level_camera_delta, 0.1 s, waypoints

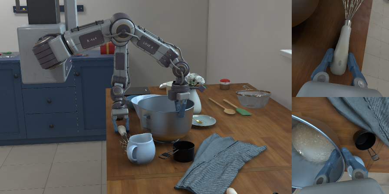R 127 458 1346, 1 100 0, 41 -1 -91, 3. L -112 584 1508, 14 73 -67, -98 0 -20, 32. Base. Camera 1351, 0 28 96, 100 1 0

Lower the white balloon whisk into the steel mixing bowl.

R500500501500501501497 L500494500501500501468 B500500500
